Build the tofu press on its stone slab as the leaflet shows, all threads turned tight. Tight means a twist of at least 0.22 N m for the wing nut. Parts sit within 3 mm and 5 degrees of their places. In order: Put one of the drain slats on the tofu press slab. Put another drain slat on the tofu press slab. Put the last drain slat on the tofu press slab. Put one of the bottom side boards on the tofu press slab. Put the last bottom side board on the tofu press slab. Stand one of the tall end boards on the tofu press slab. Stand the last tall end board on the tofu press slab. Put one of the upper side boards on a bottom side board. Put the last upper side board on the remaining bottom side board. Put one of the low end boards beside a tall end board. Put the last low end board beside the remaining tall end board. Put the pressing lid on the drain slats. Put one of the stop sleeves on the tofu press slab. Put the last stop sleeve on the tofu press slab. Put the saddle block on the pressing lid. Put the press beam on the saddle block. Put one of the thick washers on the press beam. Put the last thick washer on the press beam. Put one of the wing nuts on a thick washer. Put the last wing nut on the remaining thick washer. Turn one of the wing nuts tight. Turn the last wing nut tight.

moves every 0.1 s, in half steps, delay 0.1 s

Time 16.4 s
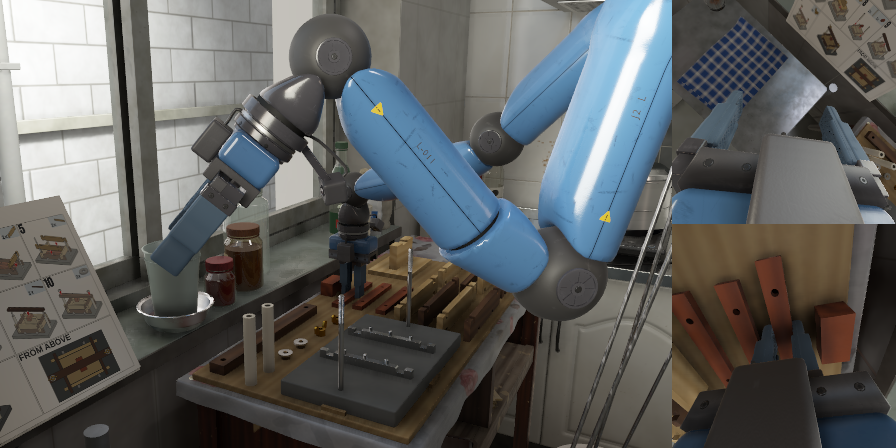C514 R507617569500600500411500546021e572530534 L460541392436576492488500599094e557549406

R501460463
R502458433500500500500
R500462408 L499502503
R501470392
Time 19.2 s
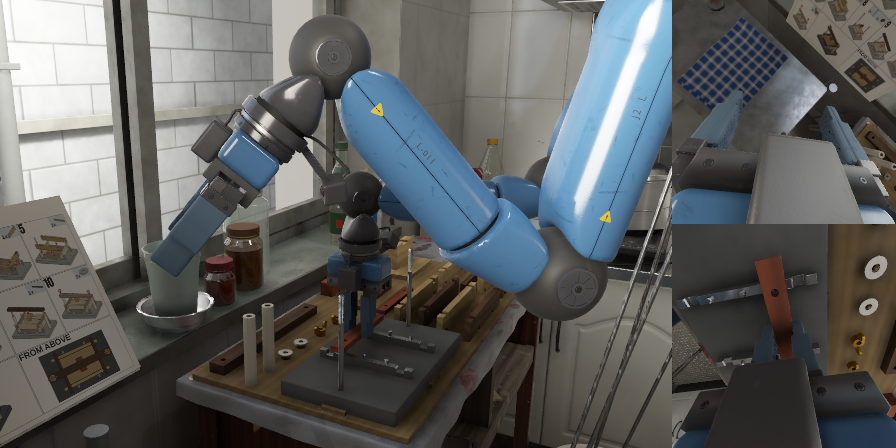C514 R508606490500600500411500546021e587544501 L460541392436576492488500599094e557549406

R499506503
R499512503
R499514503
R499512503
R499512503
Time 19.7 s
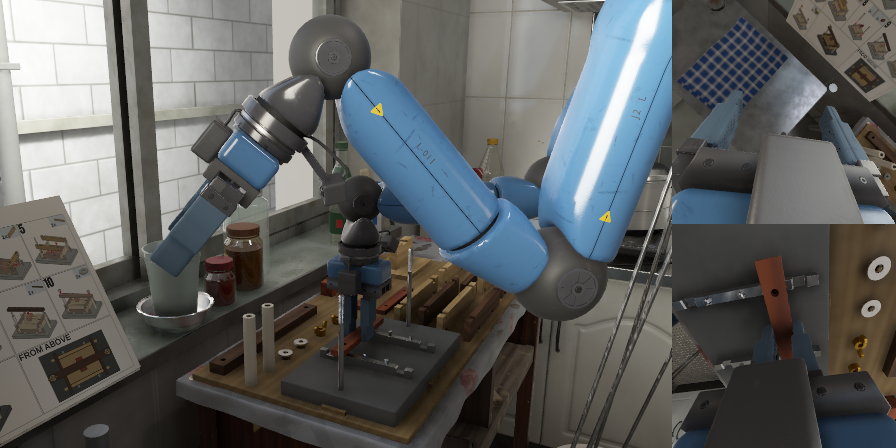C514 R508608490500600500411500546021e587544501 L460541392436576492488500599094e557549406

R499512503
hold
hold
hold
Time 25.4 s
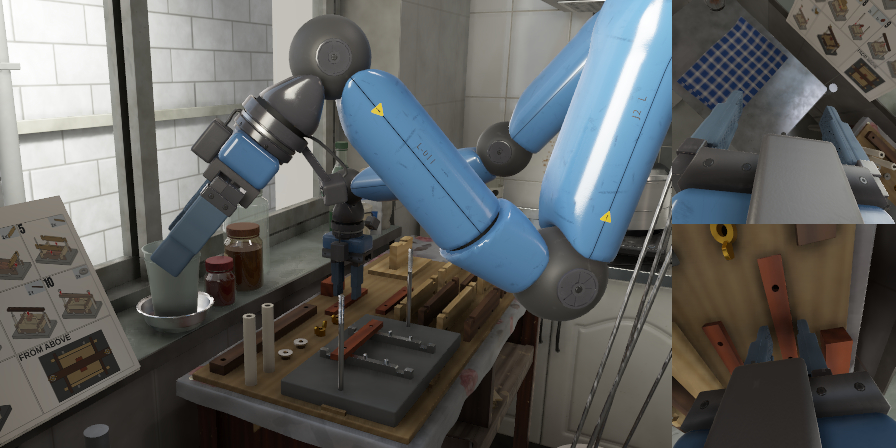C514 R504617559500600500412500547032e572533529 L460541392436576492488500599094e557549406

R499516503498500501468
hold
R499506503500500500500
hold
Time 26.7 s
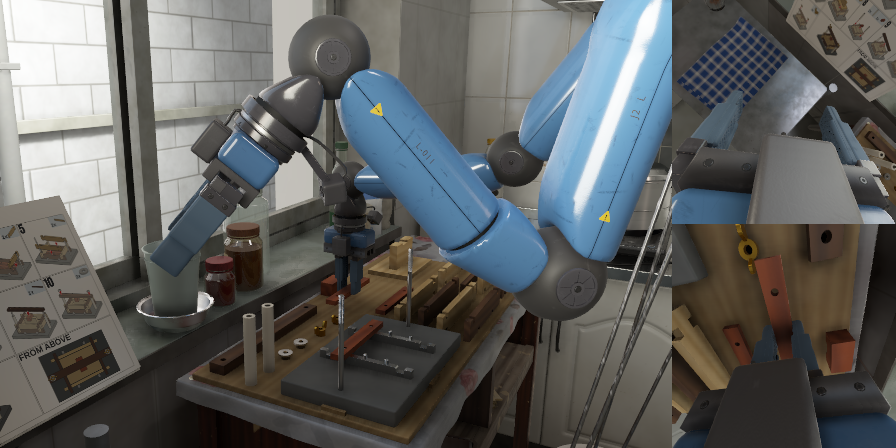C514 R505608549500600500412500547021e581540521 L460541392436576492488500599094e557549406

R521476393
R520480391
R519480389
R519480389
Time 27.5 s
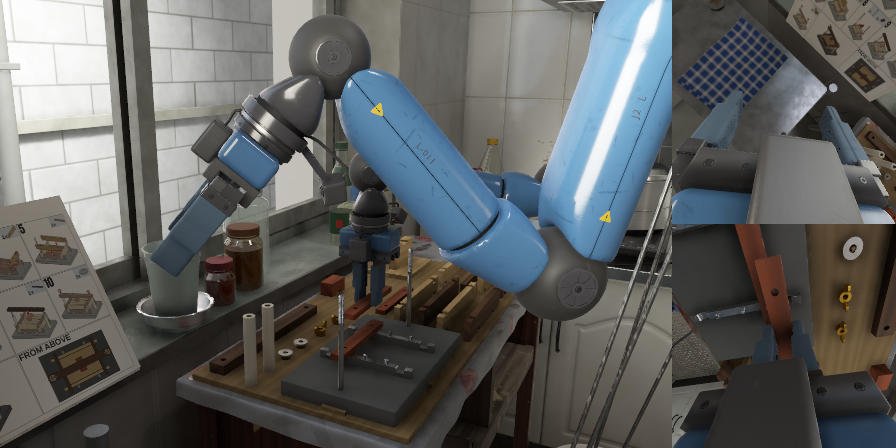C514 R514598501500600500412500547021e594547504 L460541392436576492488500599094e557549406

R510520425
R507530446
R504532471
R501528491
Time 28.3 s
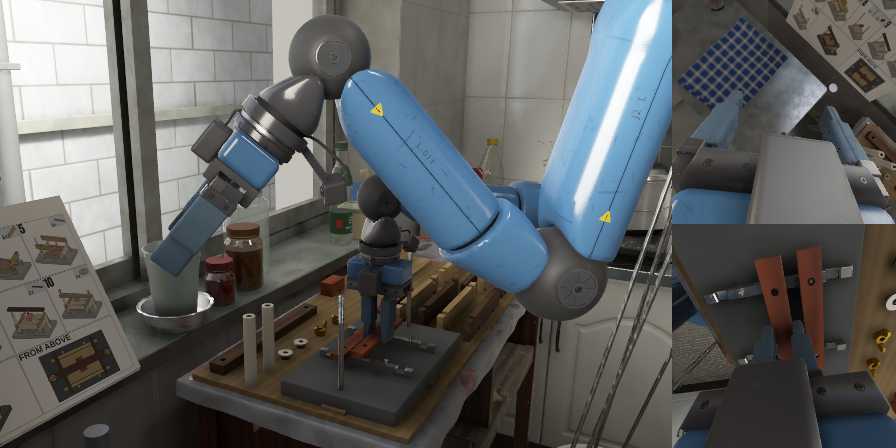C514 R516605486500600500412500547021e595547501 L460541392436576492488500599094e557549406

hold
R499506503500498500500
R501510502
R501512502
R499512503
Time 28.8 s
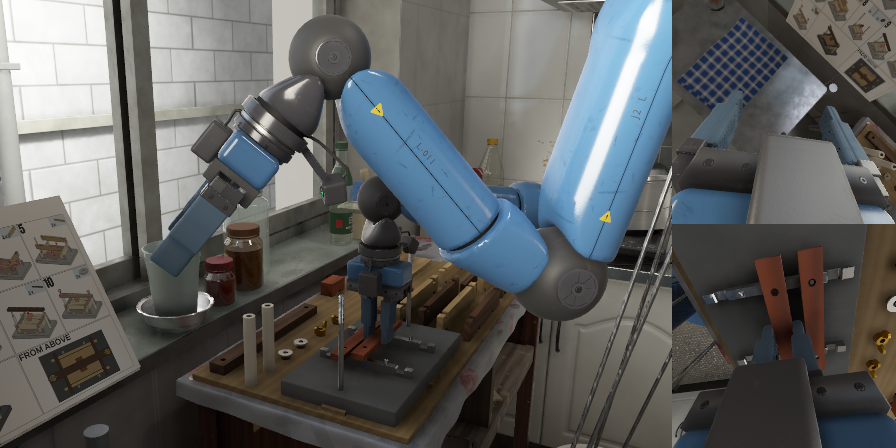C514 R516607485500600500411500546021e595547501 L460541392436576492488500599094e557549406

R499512503
R499512503
hold
hold
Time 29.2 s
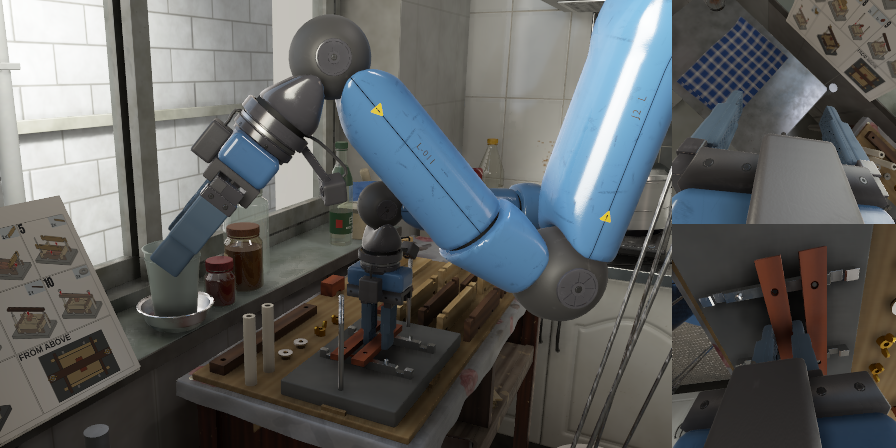C514 R516609485500600500411500546021e595547501 L460541392436576492488500599094e557549406

R499504503500500500510
R499504503500500500506
hold
hold
R499498503
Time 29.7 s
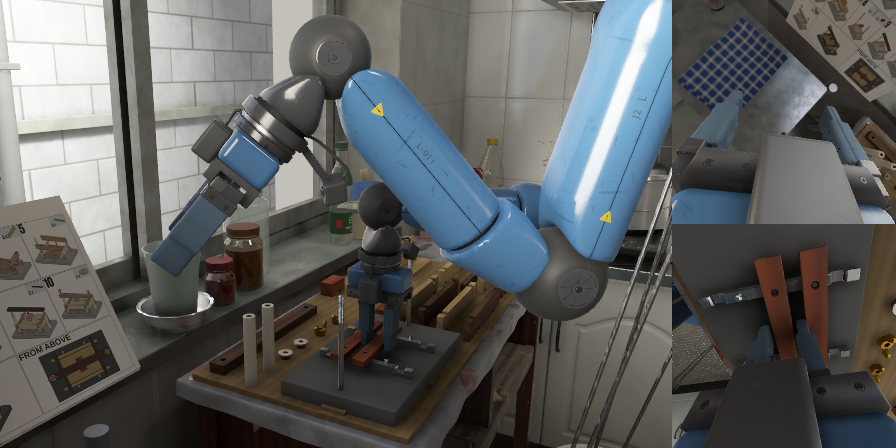C514 R516609485500600500411500546031e595547501 L460541392436576492488500599094e557549406

R499480503
R500460506
R497452520
R494454541500500500505
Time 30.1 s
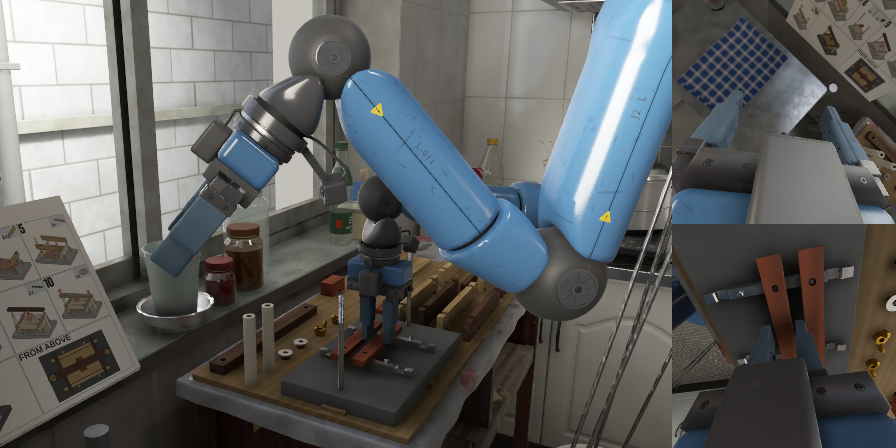C514 R516603486500600500411500546027e595547501 L460541392436576492488500599094e557549406

R492458574
R494466601
R503482617
R512496624
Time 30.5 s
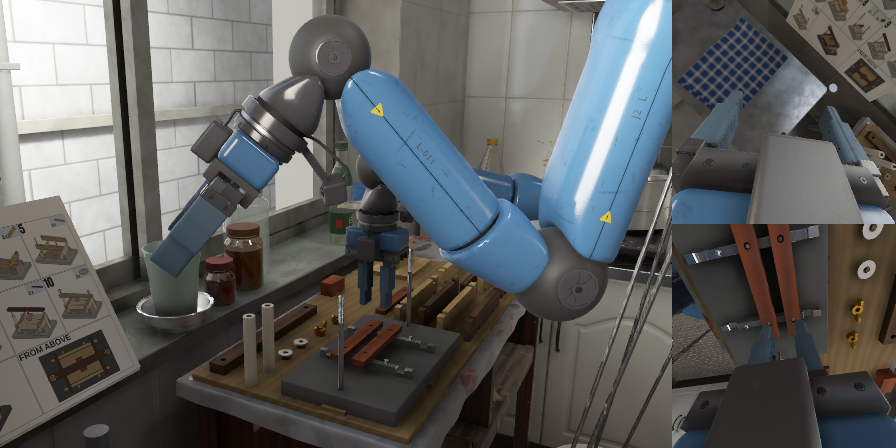C514 R516594503499600500411500546032e595548507 L460541392436576492488500599094e557549406

R518508624
R522516622
R526524621
R528528620
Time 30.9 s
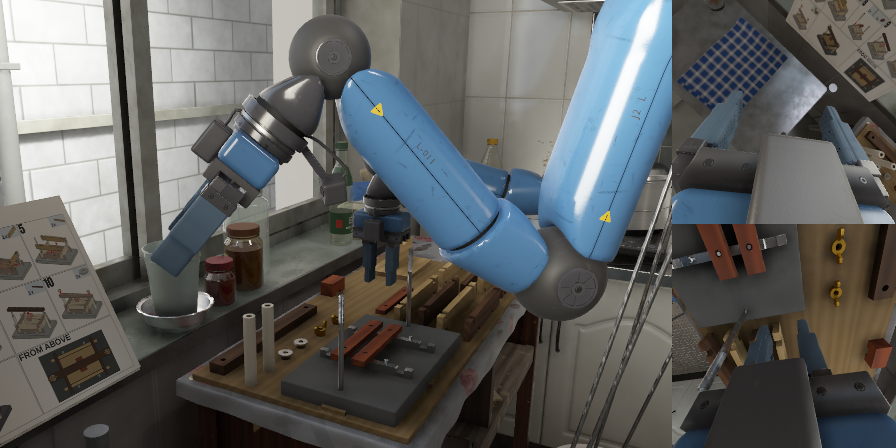C514 R521596530499600499411500546032e598548513 L460541392436576492488500599094e557549406

R530534615
R528536609
R523542592
R517544571
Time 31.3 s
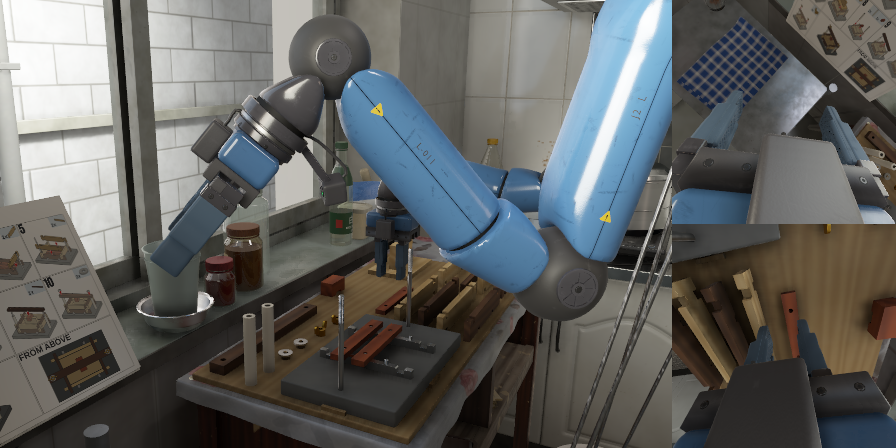C514 R527603554500600499411500546032e598547519 L460541392436576492488500599094e557549406

R510544543
R504540520
R498526507
hold
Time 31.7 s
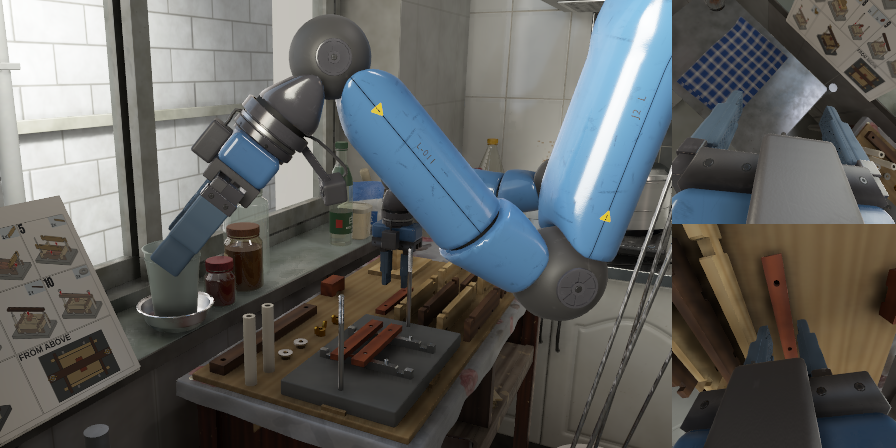C514 R530611561500600500411500546032e597547522 L460541392436576492488500599094e557549406

hold
hold
R501516502499502498500
R501530502
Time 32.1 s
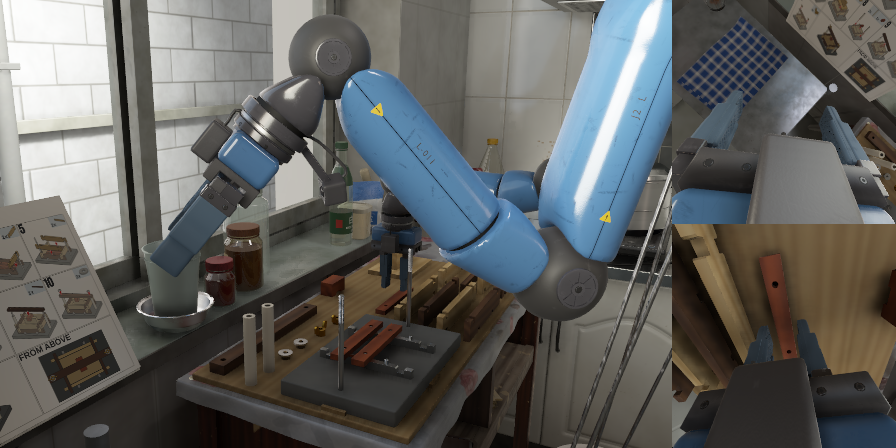C514 R530612561500600500411500546032e597547522 L460541392436576492488500599094e557549406

R499532503
R499526503
R500522500
R499516503500500500468
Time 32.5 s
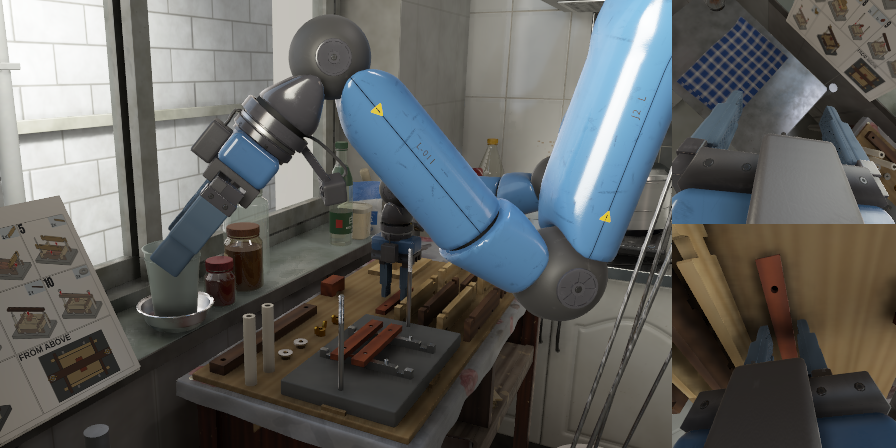C514 R530617561501600500412500547032e597546522 L460541392436576492488500599094e557549406

R499510503
hold
hold
hold
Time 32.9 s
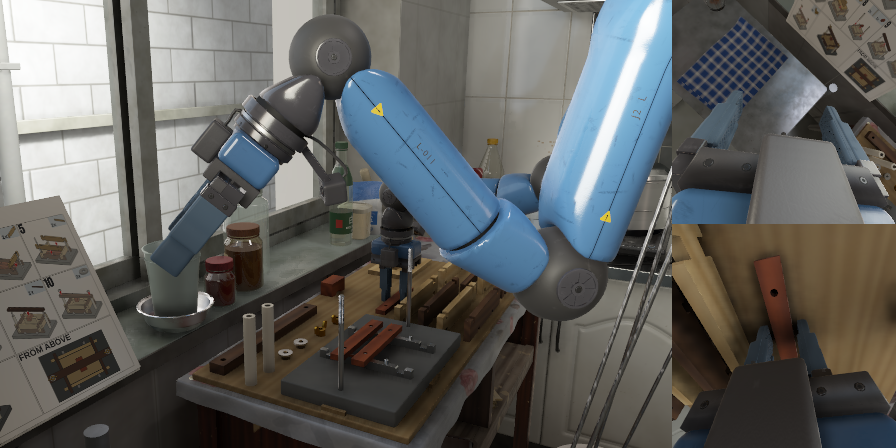C514 R530619561501600500412500547025e596546522 L460541392436576492488500599094e557549406

hold
R498500501
R499482496
R495462487
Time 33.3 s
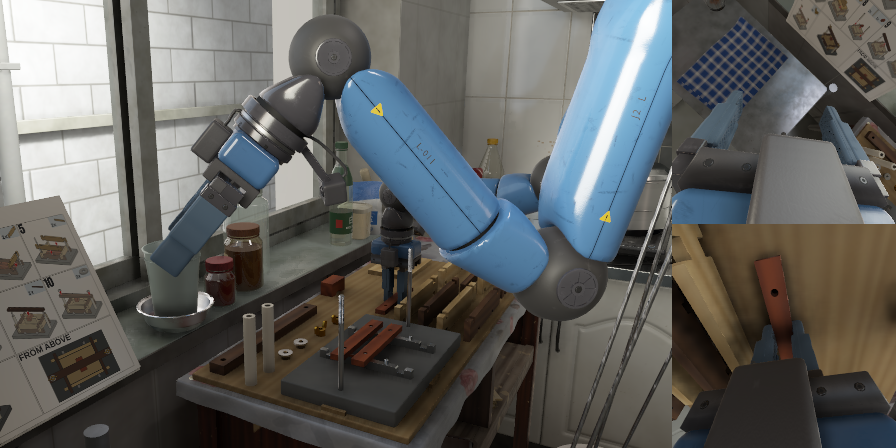C514 R530618561501600500412500547021e597547522 L460541392436576492488500599094e557549406

R484452459
R473452427
R467456404
R462462392
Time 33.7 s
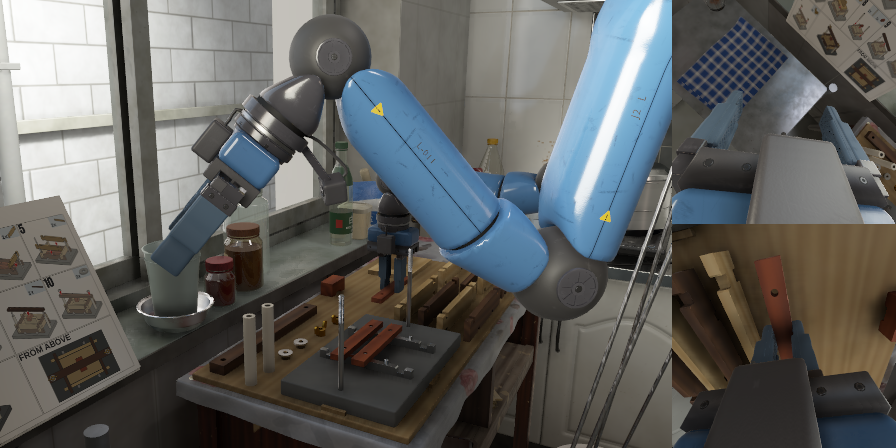C514 R526607549500600501412500547021e598548516 L460541392436576492488500599094e557549406

R459466389
R458468387
R460468387
R466472385
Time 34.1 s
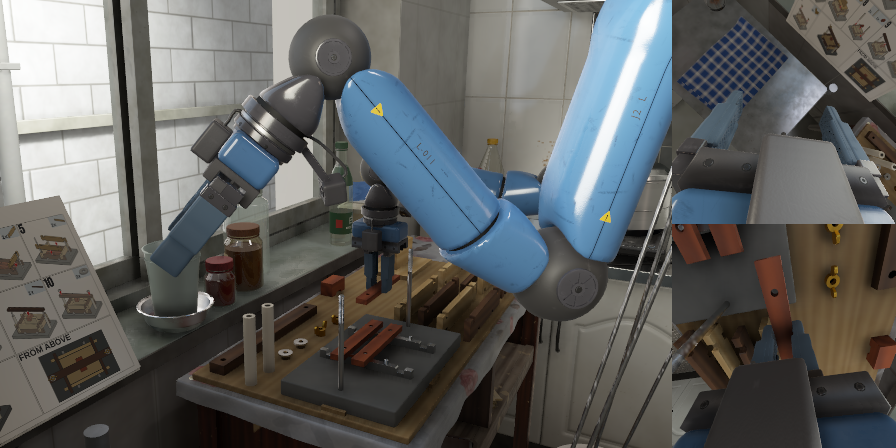C514 R517599524501600501412500547021e594547510 L460541392436576492488500599094e557549406

R484482382
R505492380
R530508390
R546522405
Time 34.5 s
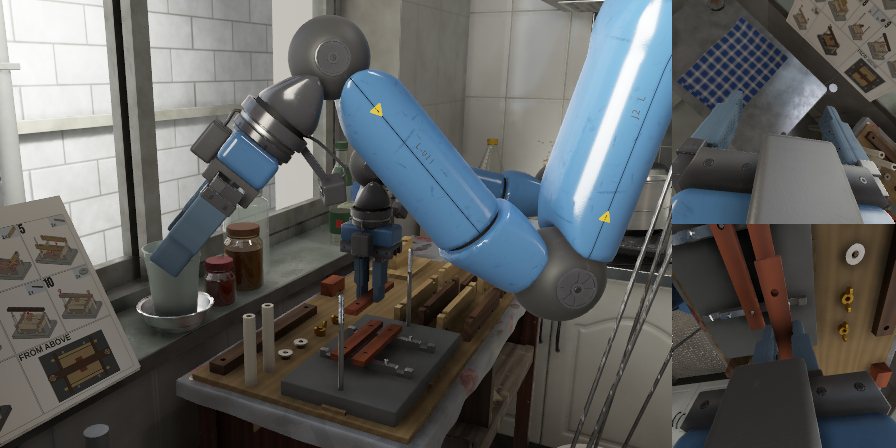C514 R515596498500600501412500547021e595547503 L460541392436576492488500599094e557549406

R546532424
R536536445
R521538470
R506534489
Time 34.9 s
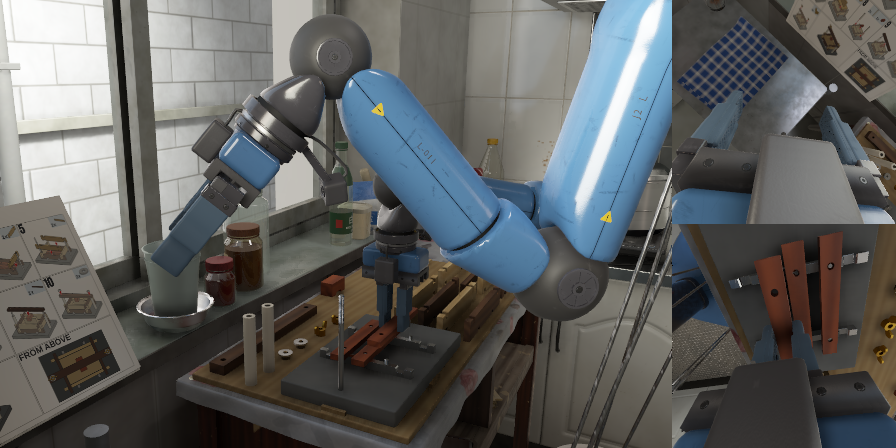C514 R524602482501600500412500547021e601549501 L460541392436576492488500599094e557549406

R499520498
hold
hold
hold
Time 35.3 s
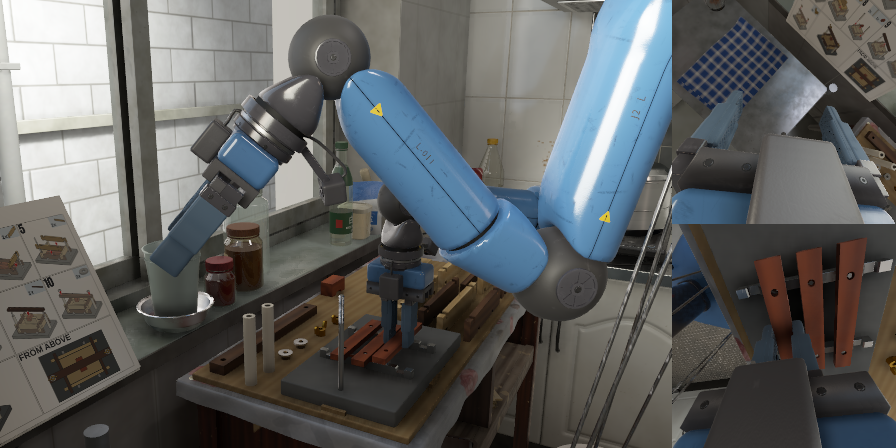C514 R524605481501600500412501547021e602549501 L460541392436576492488500599094e557549406

hold
R500502504
R500506504501498502500
R501512504
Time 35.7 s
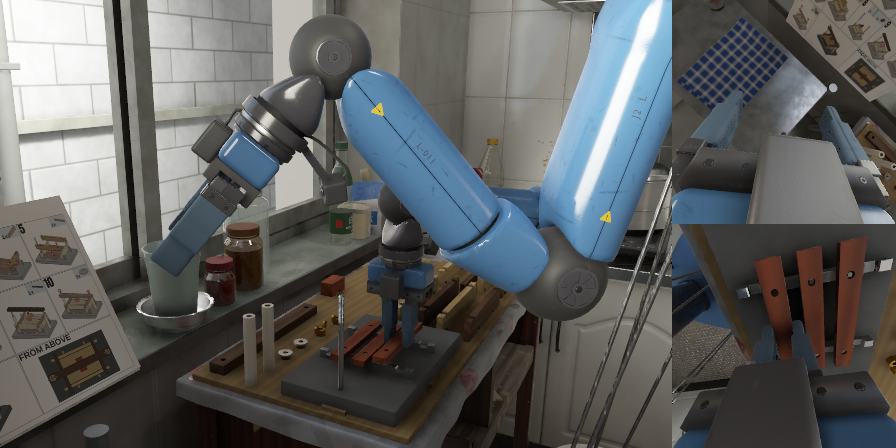C514 R524606481500600500412500547021e602549501 L460541392436576492488500599094e557549406

R501514502
R499512503
R499512503
R499512503
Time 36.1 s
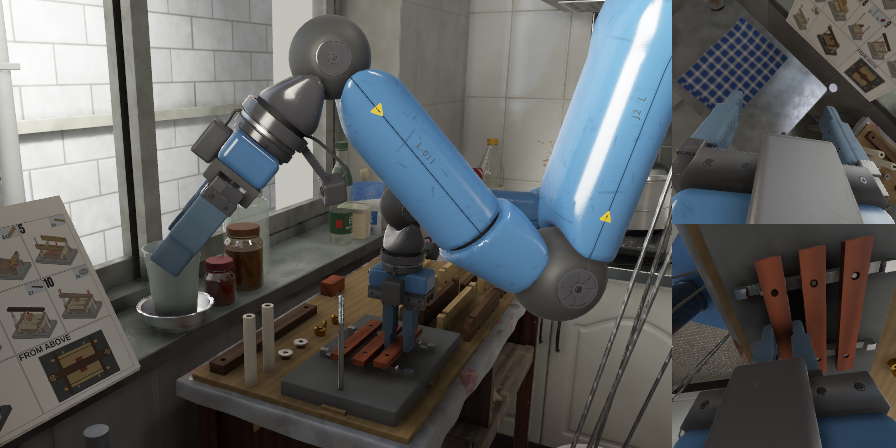C514 R525608481500600500411500546021e602549501 L460541392436576492488500599094e557549406

hold
R499504503
hold
hold
R499504503500500500510
R499504503500500500506
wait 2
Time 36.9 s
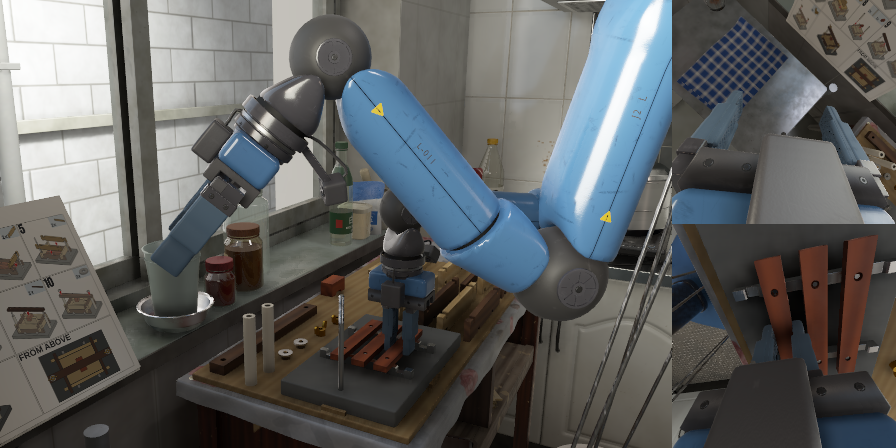C514 R525609481500600500411500546021e602549501 L460541392436576492488500599094e557549406

hold
hold
R499490503
R499470503
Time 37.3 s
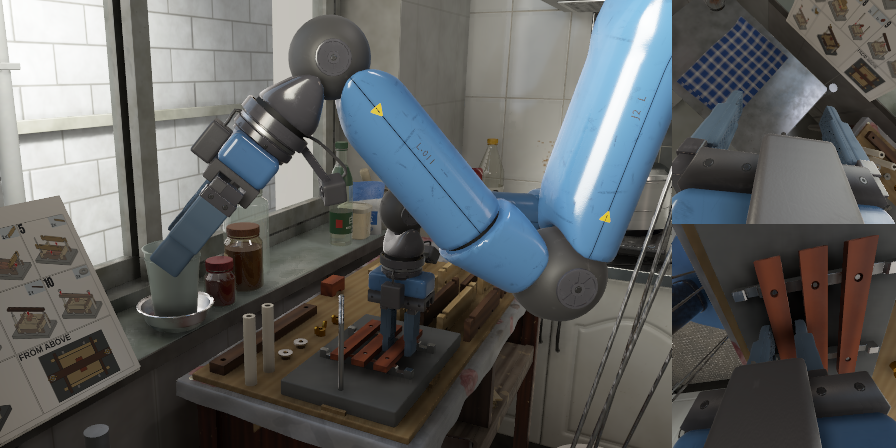C514 R525608481500600500411500546027e602549501 L460541392436576492488500599094e557549406

R504458509
R513454523
R529458542
R546466568
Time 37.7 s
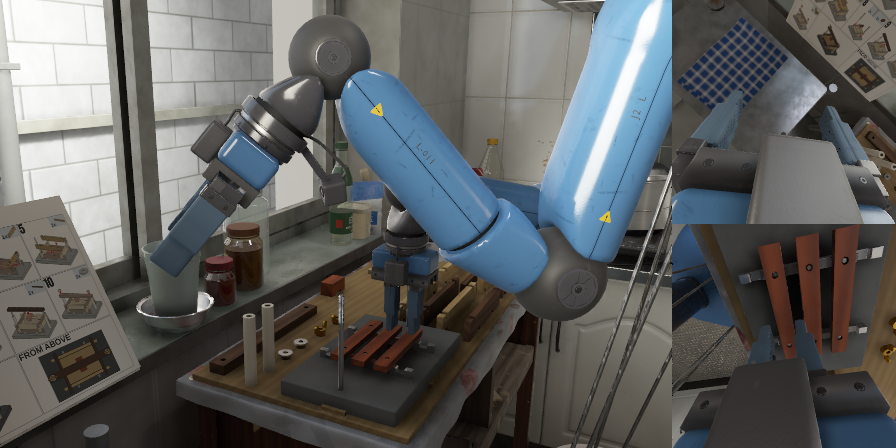C514 R528598486499600500411499546027e606550502 L460541392436576492488500599094e557549406

R556474590
R563482600
R559492606499500498495
R551502609
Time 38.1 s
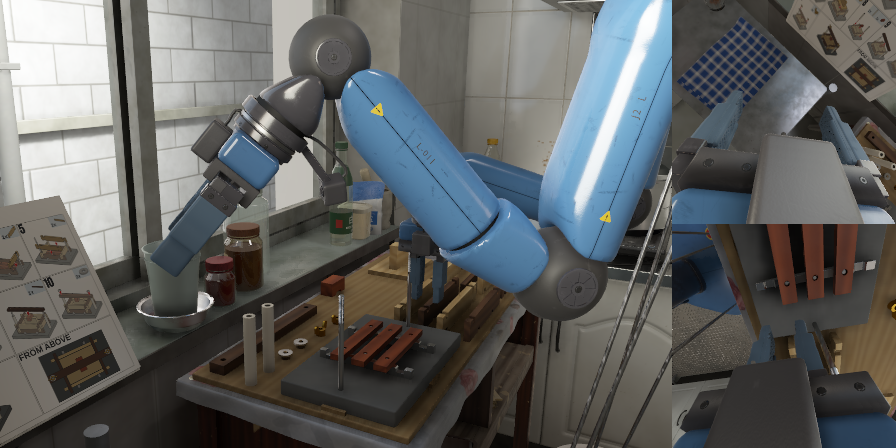C514 R541593506500600500411500546027e619552506 L460541392436576492488500599094e557549406

R541508615
R531514619
R522518618
R515520616
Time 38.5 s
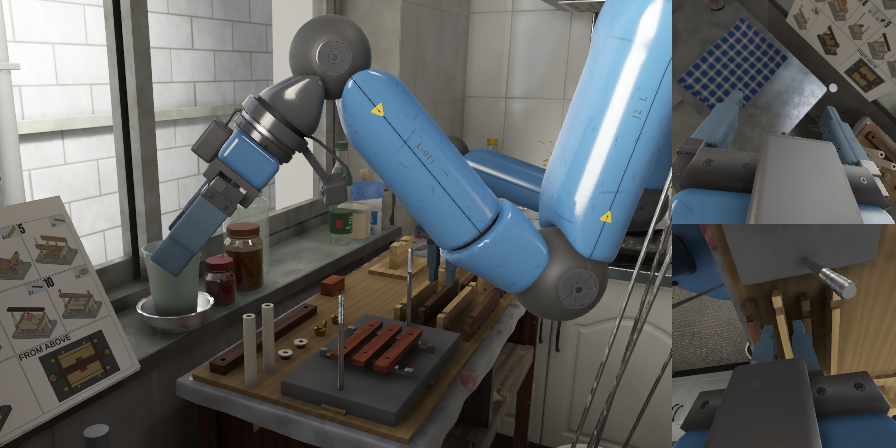C514 R549595530500600499411500546022e623552506 L460541392436576492488500599094e557549406

R511524605
R508532587
R505538562
R502540533
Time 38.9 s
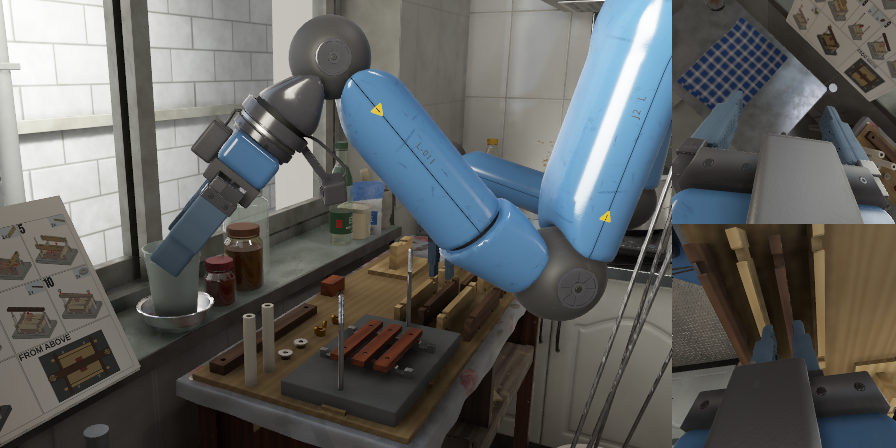C514 R551601548500600499411500546022e619552509 L460541392436576492488500599094e557549406

R500532515
hold
R497506503
hold
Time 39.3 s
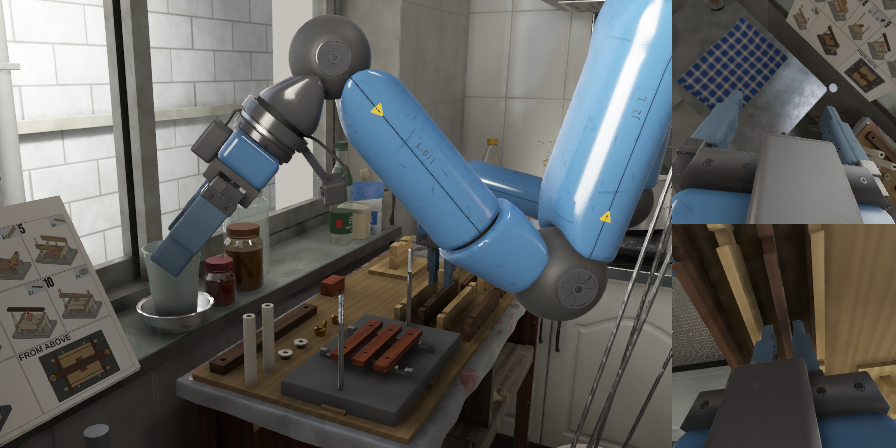C514 R551605550500600500411500546022e619552509 L460541392436576492488500599094e557549406

hold
R499516503500502500500
R501528502
R500532500
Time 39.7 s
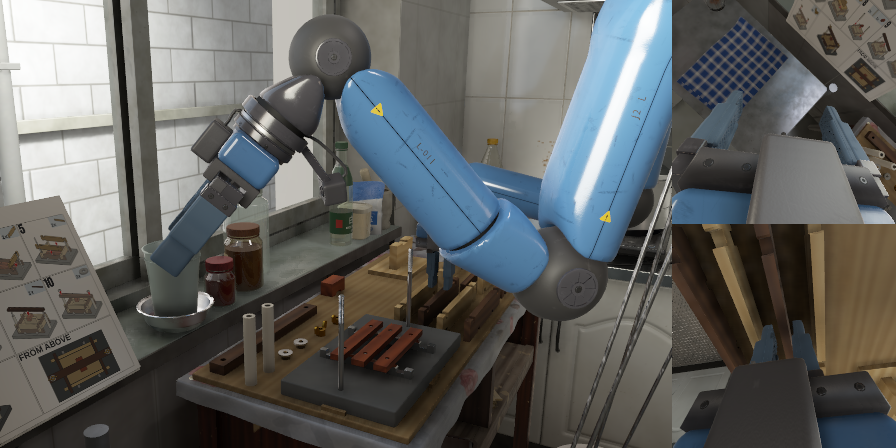C514 R552608550500600500412500547022e619552509 L460541392436576492488500599094e557549406

R499528503
R499522503
R499514503500500500478
R499508503
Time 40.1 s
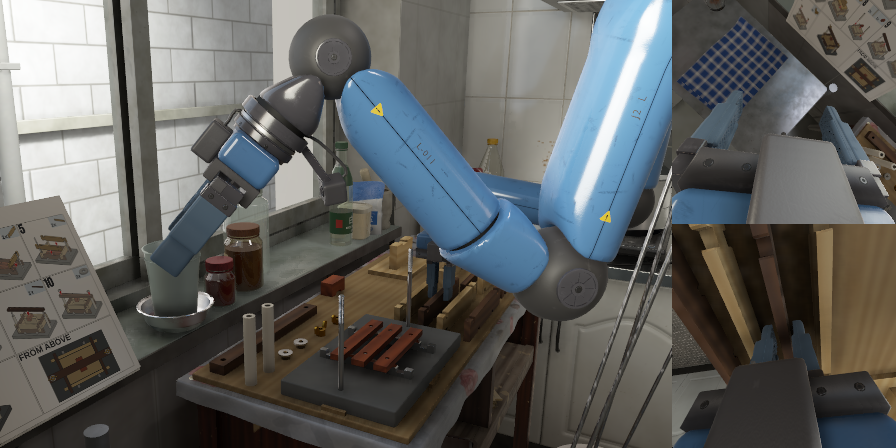C514 R552612550500600500412500547022e619552509 L460541392436576492488500599094e557549406

hold
hold
hold
hold
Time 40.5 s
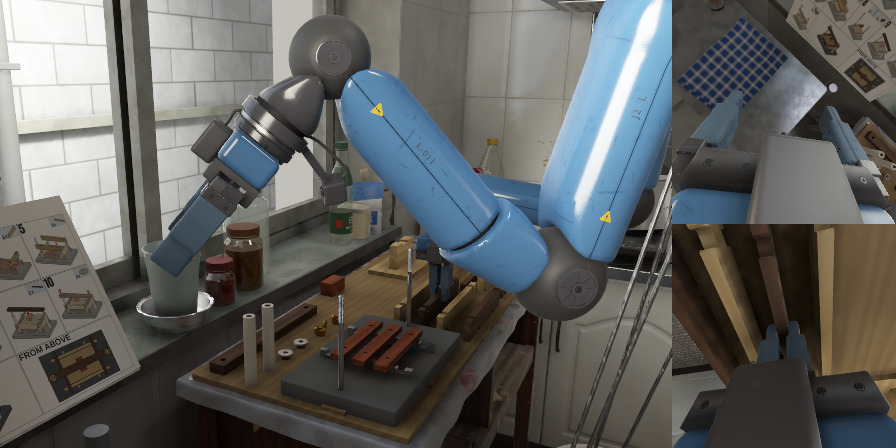C514 R552613550500600500412500547011e619552509 L460541392436576492488500599094e557549406

R499500503
R496482501
R491460499
R472448489
R451444478
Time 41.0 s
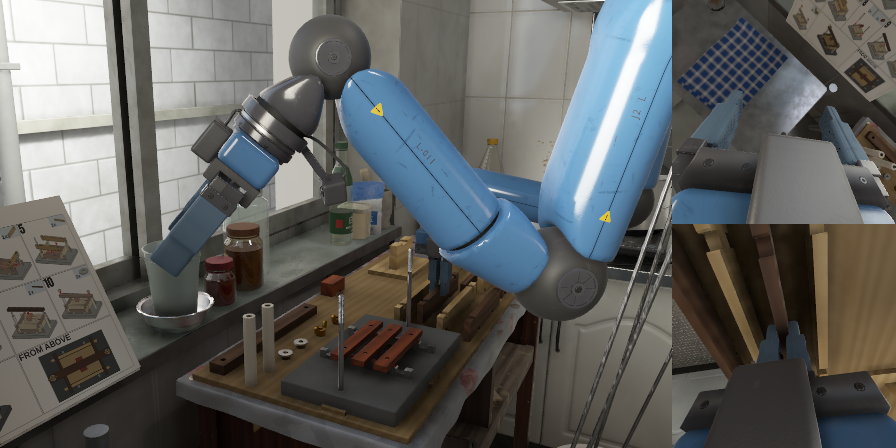C514 R550607549500600501412500547011e617552509 L460541392436576492488500599094e557549406

R425454463
R408466450
R407474433
R417478419
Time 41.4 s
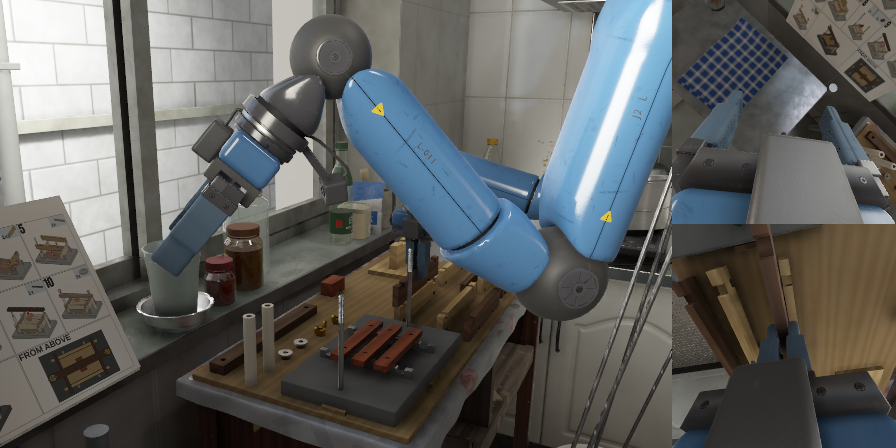C514 R533597539500600501412500547011e605550512 L460541392436576492488500599094e557549406

R429482407
R439486399
R443492398
R444498400
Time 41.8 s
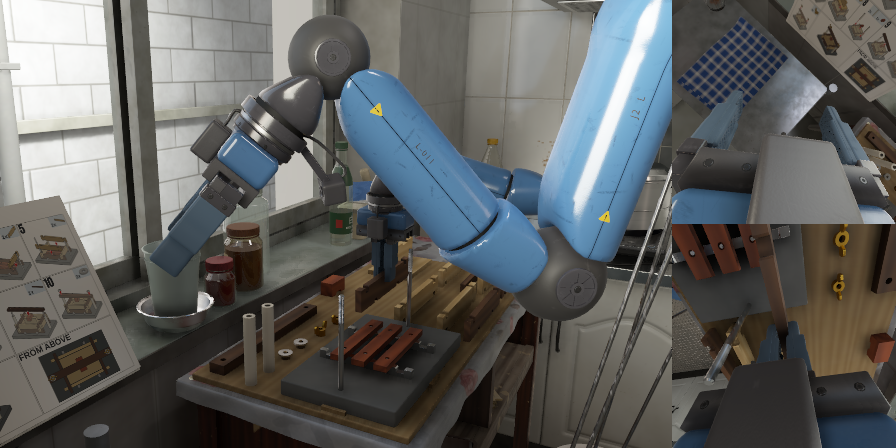C514 R518593518500600501412500547011e594547509 L460541392436576492488500599094e557549406

R443506404
R447516413
R456526431
R468534450
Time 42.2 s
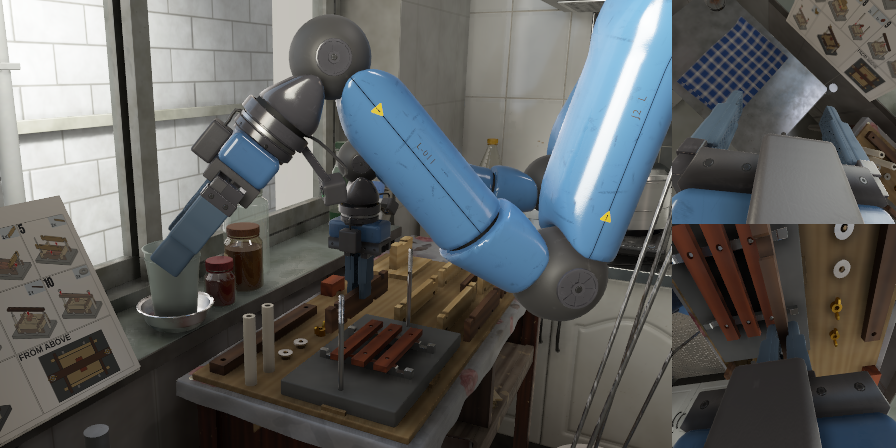C514 R506595498501600501412500547011e584543503 L460541392436576492488500599094e557549406

R482534475
R493530494
R499520503
hold
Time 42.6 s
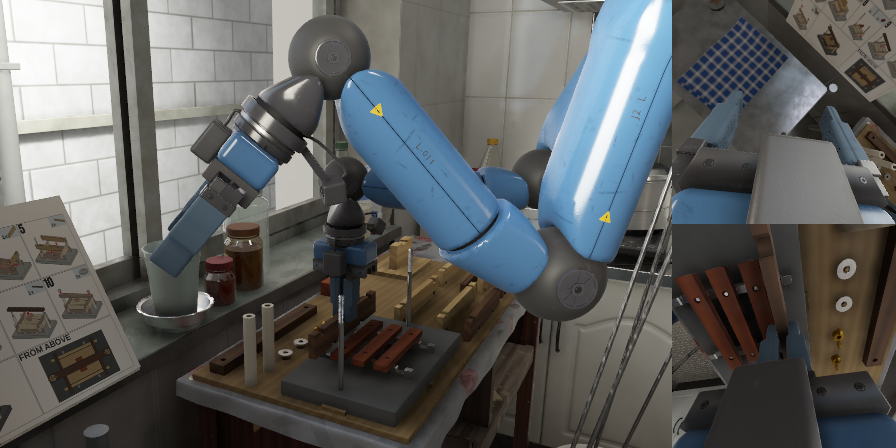C514 R503601492500600500412500547011e582542502 L460541392436576492488500599094e557549406

hold
hold
hold
R501506502
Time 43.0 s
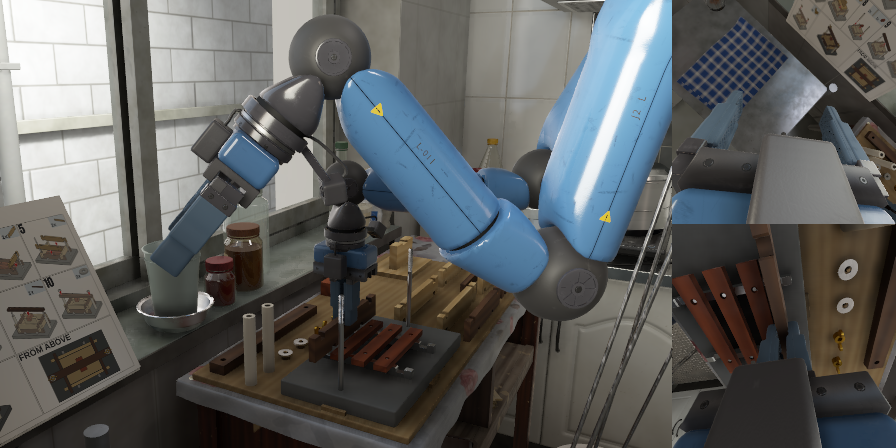C514 R503601492500600500412500547011e582542502 L460541392436576492488500599094e557549406

R501510504501498502500
R501510504
R499510503
R499510503
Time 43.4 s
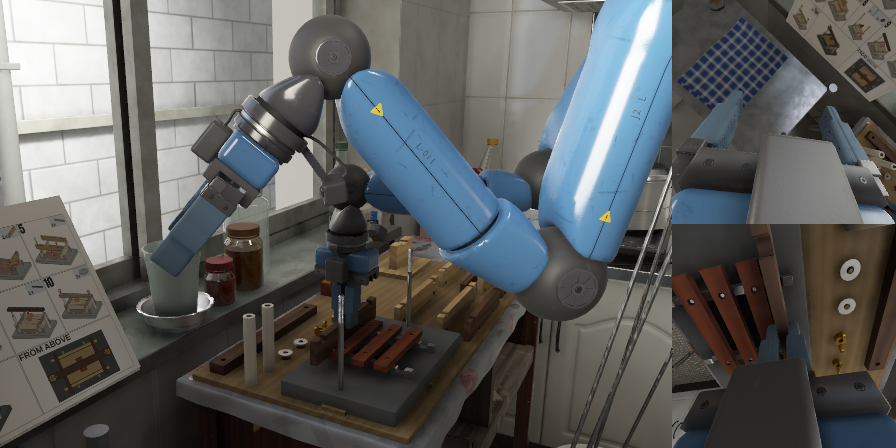C514 R503603493499600501411499546011e583542502 L460541392436576492488500599094e557549406

R499510503
R499512503
R499512503
R501510502
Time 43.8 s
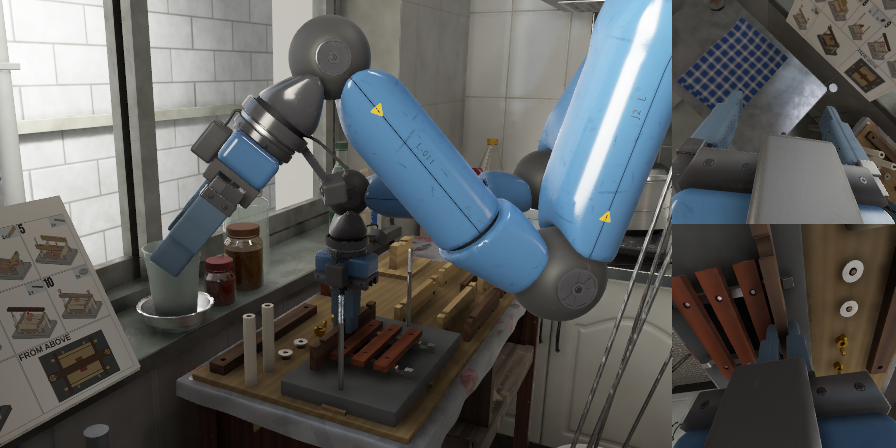C514 R503606493499600501411499546011e583542502 L460541392436576492488500599094e557549406

R499508503
R499506503
hold
hold
R501504502500500500510
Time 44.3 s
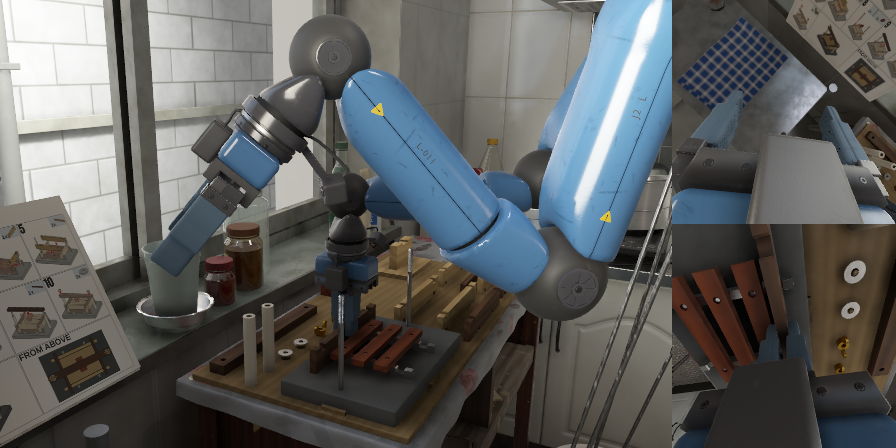C514 R503606493499600501411499546011e582542502 L460541392436576492488500599094e557549406

R501504502500500500508
hold
hold
hold
hold
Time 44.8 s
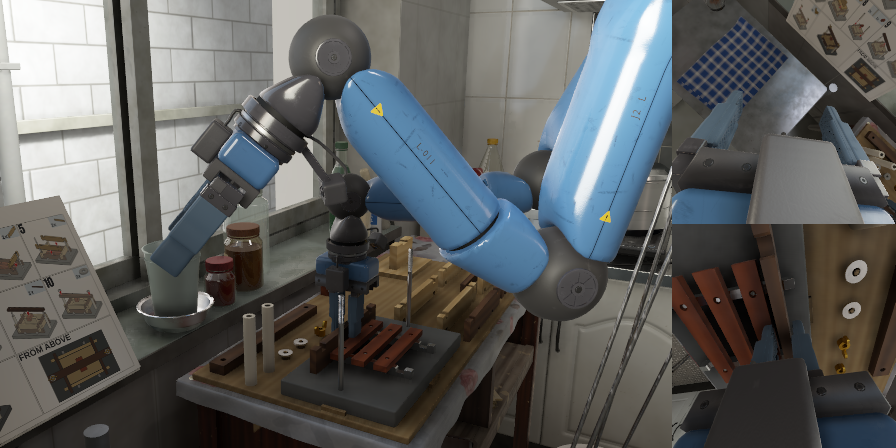C514 R503607492499600501411499546019e583542502 L460541392436576492488500599094e557549406

R497492503
R497472503
R506458504
R520456507
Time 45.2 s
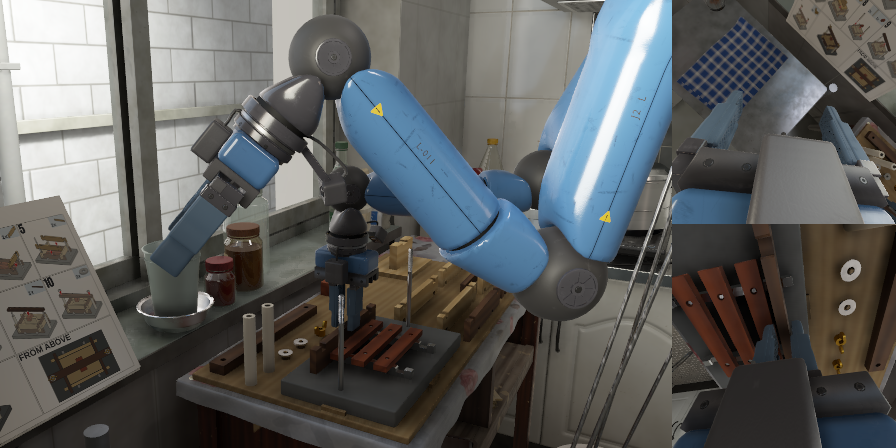C514 R503601493499600501411499546019e583543502 L460541392436576492488500599094e557549406

R542464514
R571474522
R593484528499500498503
R606494534
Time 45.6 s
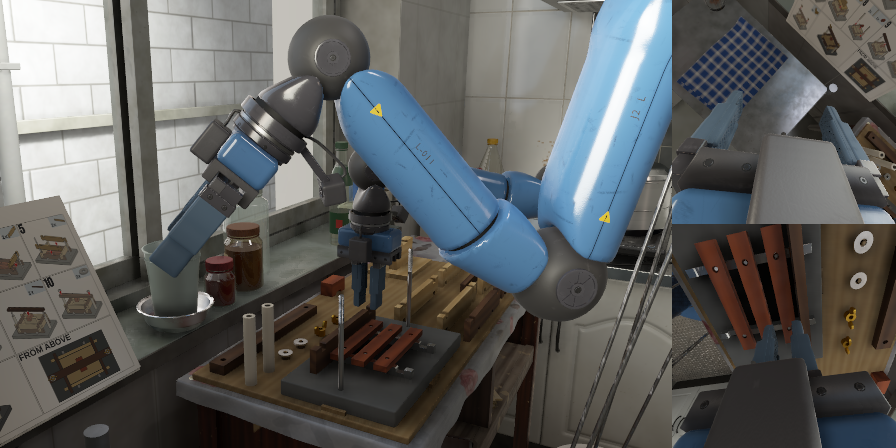C514 R518594496499600501411499546019e597548504 L460541392436576492488500599094e557549406

R608500541
R607502548
R601502560
R591504574499500498500
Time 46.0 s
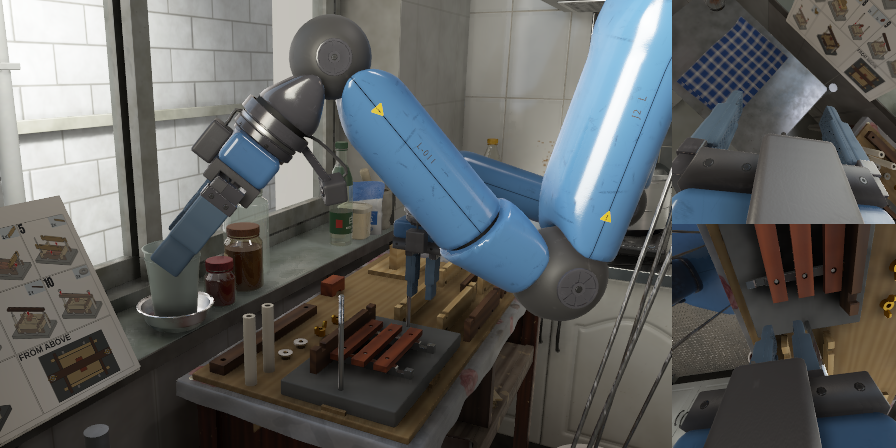C514 R541593506499600500411499546022e619552506 L460541392436576492488500599094e557549406

R582508584
R577514588
R573518588
R571522584499502498500
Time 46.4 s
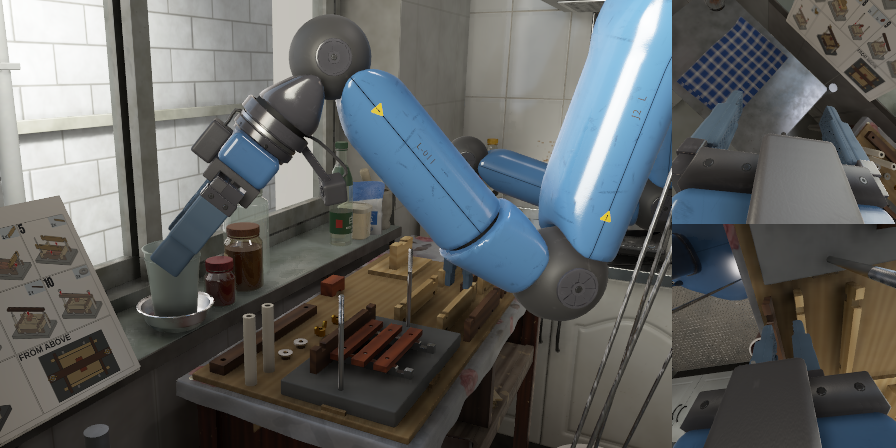C514 R559595523499600500411500546022e634551503 L460541392436576492488500599094e557549406

R563528574
R550534562
R535538544
R518540525
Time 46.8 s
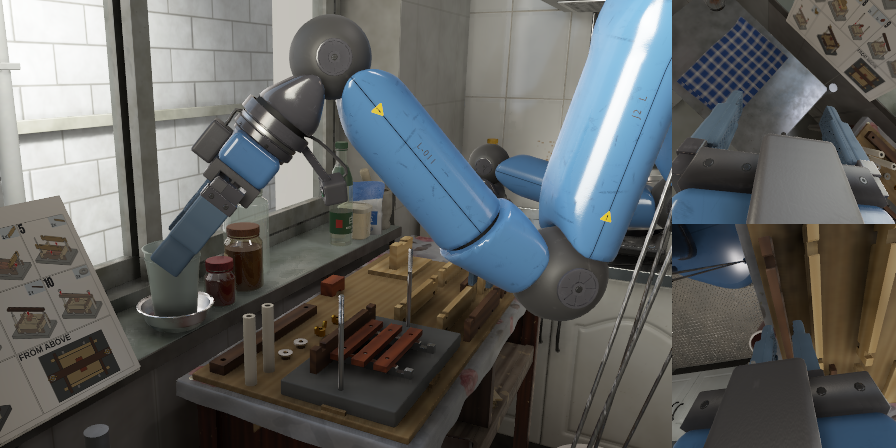C514 R570601536500600499412500547022e638550497 L460541392436576492488500599094e557549406

R504532511
R500516506
R500506504
hold
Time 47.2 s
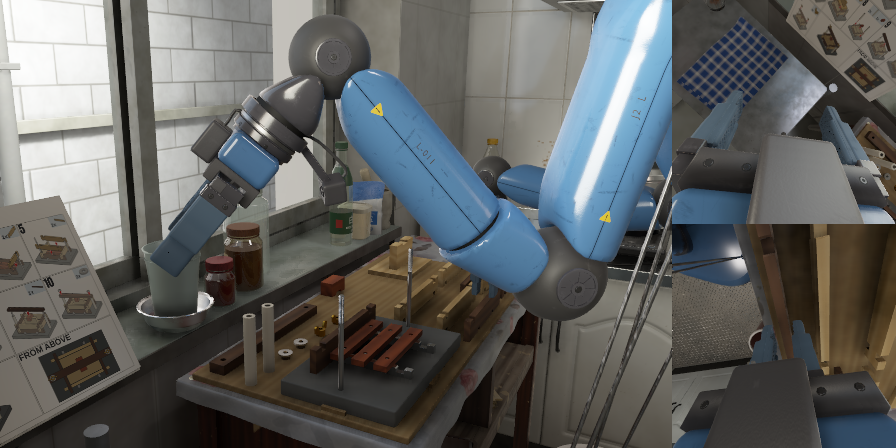C514 R571605537500600500412500547022e638550496 L460541392436576492488500599094e557549406

hold
R499516503500498500500
R499528503
R499530503502500499500
R499526503
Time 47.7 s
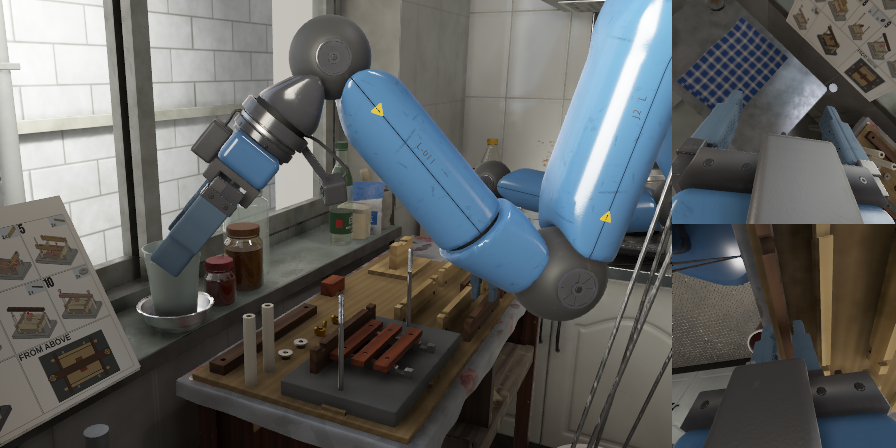C514 R571609537500600500411500546022e638550496 L460541392436576492488500599094e557549406

R499520503
R499514503498500501478
R499508503
R499504503500500500500
